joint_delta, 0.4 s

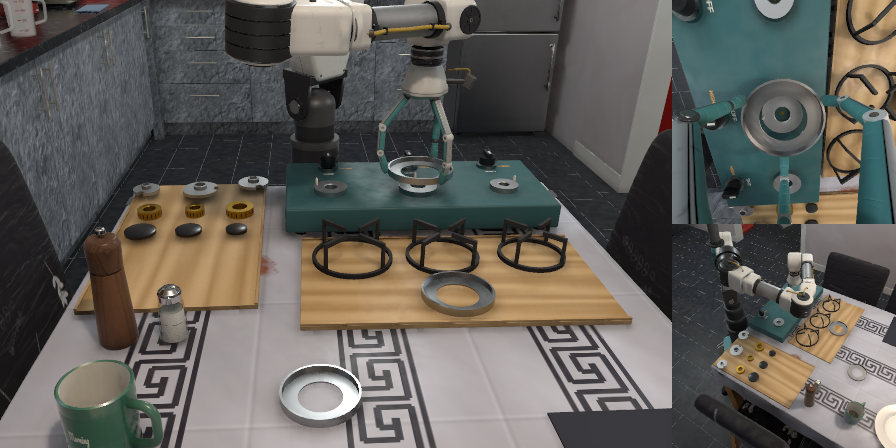R joints 86 46 -89 122 -98 89 -26, 386 -110 109, 1 0 -100, 19 -98 0, 122, tips 0 -68 199, 58 33 200, -57 34 200. Torso joints 320. Base. Camera 1028 -1093 549, -59 68 -44, 75 66 1

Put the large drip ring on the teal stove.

R498499500502501499502485t500514500i482489500m520489500 B500500500
